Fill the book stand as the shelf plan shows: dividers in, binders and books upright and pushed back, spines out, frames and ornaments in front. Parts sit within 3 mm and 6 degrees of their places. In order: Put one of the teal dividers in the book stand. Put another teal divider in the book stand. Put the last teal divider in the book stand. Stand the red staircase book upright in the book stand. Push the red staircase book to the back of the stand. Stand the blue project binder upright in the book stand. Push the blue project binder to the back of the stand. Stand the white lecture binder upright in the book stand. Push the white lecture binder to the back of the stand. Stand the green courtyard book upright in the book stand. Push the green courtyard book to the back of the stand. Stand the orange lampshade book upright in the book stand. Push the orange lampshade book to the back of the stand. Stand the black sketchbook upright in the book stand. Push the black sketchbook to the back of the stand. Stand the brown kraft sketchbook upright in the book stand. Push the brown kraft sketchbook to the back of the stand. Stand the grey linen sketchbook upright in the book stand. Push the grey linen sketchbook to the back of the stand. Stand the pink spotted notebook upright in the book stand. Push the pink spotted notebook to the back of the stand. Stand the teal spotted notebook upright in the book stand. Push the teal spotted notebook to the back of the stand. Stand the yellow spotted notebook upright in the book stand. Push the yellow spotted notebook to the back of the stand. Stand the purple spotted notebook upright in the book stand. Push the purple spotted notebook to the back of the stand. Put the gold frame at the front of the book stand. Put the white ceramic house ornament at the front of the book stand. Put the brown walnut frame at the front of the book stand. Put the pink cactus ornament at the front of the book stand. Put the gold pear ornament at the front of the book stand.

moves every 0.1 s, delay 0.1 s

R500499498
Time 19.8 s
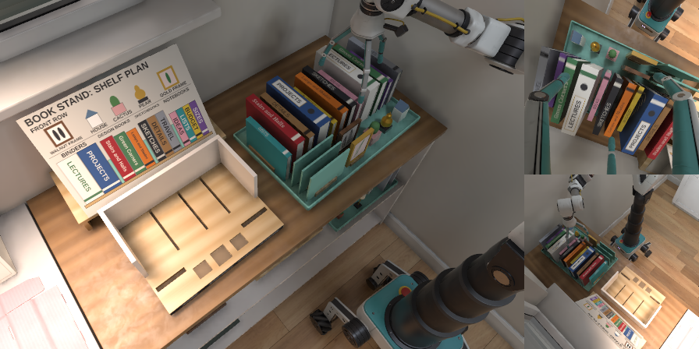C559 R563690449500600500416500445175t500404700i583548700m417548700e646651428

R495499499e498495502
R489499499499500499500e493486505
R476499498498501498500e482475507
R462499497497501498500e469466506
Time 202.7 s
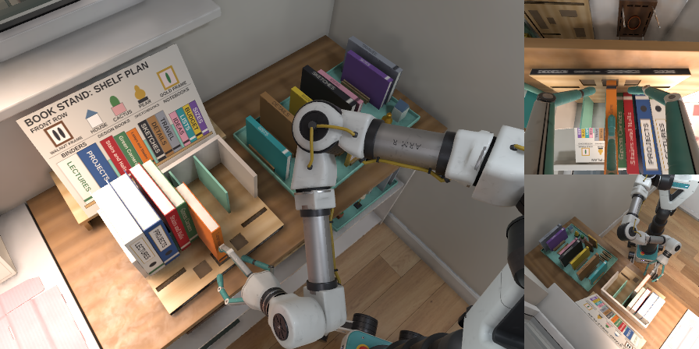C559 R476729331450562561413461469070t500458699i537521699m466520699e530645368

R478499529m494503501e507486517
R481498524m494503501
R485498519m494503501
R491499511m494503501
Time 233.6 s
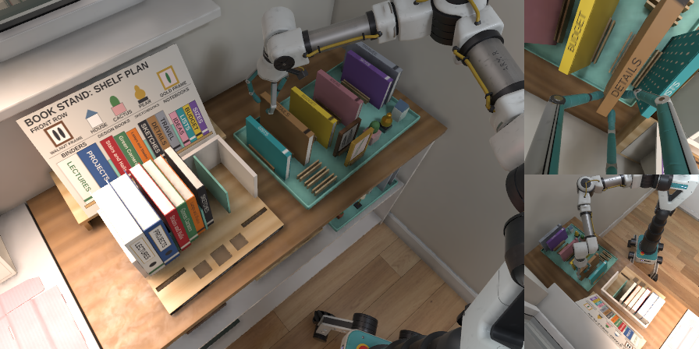C559 R503716446491599512424501435033t500477700i520512700m480511700e596618416

Rt500520492i474485489m526485489
Rt500533486i462477480m538477480
Rt500535485i471477483m529477483
Rt500538484i477475486m523475486
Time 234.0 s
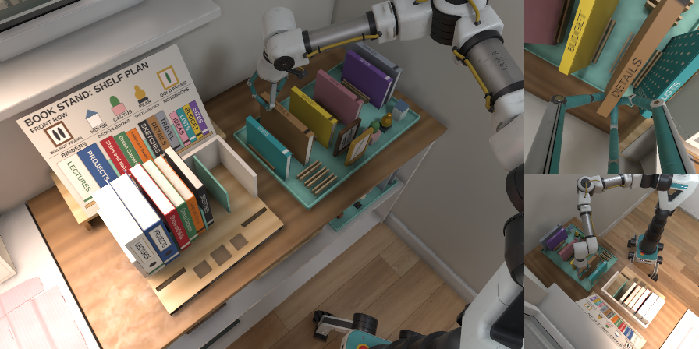C559 R503716446491599512424501435014t500480698i505509695m496509695e596618416

R500497498t500536486i478474486m522474486
Rt500535486i478473486m521473486
Ri479473485m521472485
Rt500536485i480472485m520472485
Ri481472486m519472486
hold
Ri471478482m529478482
R501496499
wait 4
R501490498501500500500
R501482498
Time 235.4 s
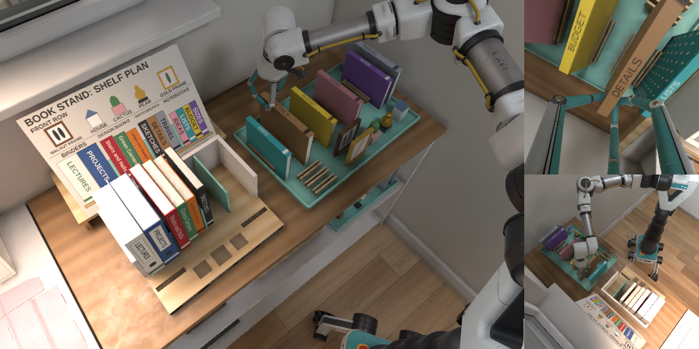C559 R503716446491599512424501435013t500480698i504509695m497509695e596618416

R501471498502500501500t500535486i471476482m528476482
R501462498e506490500
R501456498502500501500e506488500
R501454498502500502500i471477482m528477482e507487500
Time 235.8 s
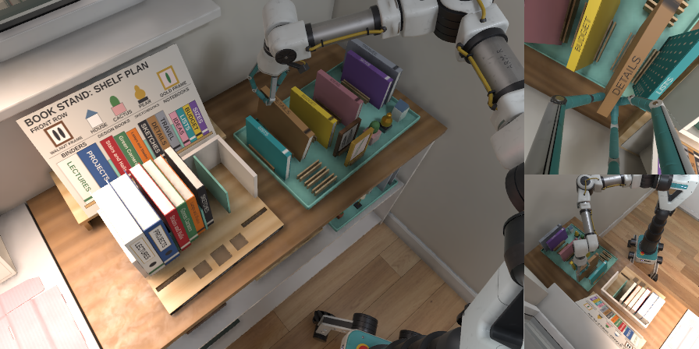C559 R503708447490599513424501435013t500480698i504509696m497509695e598616416

R502453497504500503500
R503452496507500506500
R504457495511500509500
R504461494514500512500
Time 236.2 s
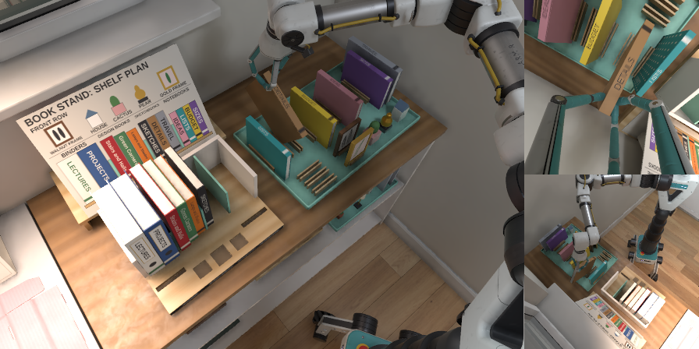C559 R503693447486597518424501435013t500480698i504509696m497509695e603612416

R504462493515500512500
R504458491514499512500
R502450485509499508500
R500442478505499504500
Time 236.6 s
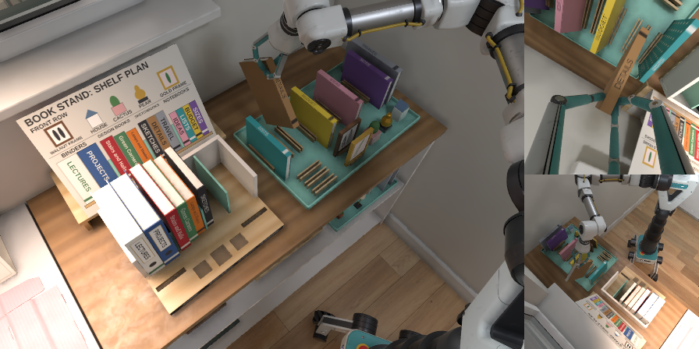C559 R503680446473590534424501435013t500480698i504509696m497509695e614614417

R497439468e496483498
R495443459501500501500
R493450450502500501500i471477481
R490457444502500502500
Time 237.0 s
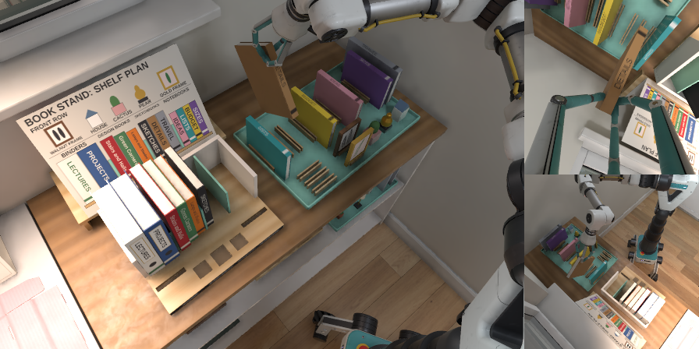C559 R502661437469587537424501435013t500480698i504509696m497509695e615610416

R484468439503501503500
R479478437504501504500
R476487435506502505500e465479494
R474494435506502505500e462480493
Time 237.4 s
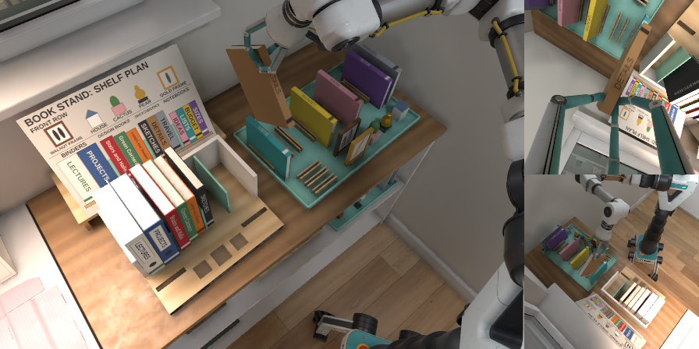C559 R496649418466585541424501435013t500480698i504509696m497509695e607603415

R473499434507501506500e456482490
R472502434507501506500e451484487
R472503435508500507500e448485483
R472503435509500508500e445486479
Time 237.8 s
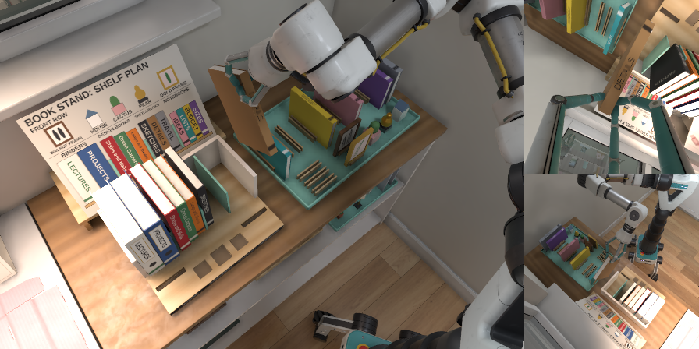C559 R487648396462579548422501437013t500480698i504509696m497509695e591596411

R473504436509499508500e443488474
R474505438509499508500e443491471
R478507446508499507500e450496473
R483509456507499506500e459500476
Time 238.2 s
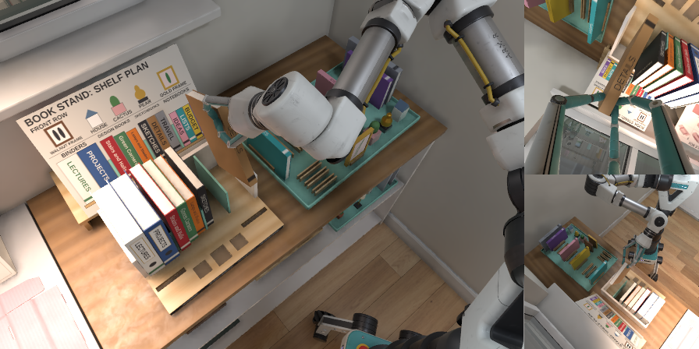C559 R475650373454568557422500437013t500480698i504509696m497509695e565590399

R490510470505499505500e472503483
R494510481
R498508489
R500506494
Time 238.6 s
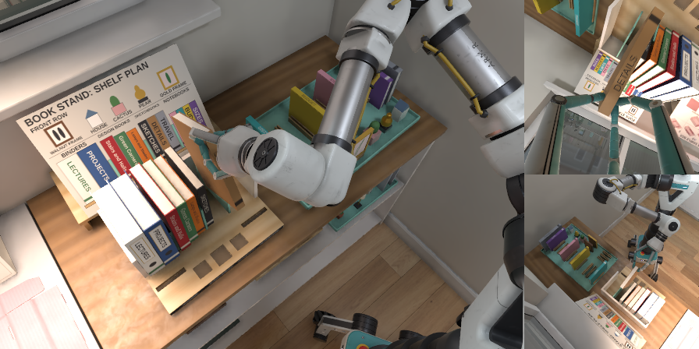C559 R471653364451563560423500436013t500480698i504509696m497509695e557591394

R500502496
hold
R501498497501500501500
hold
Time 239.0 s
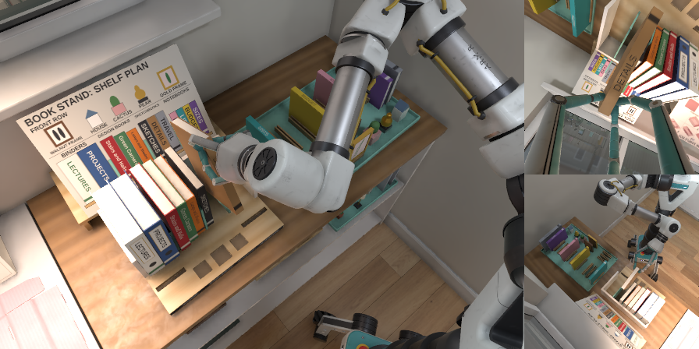C559 R470656362450563560423500436013t500480698i504509696m497509695e556592394

hold
R501498498501500500500
hold
hold
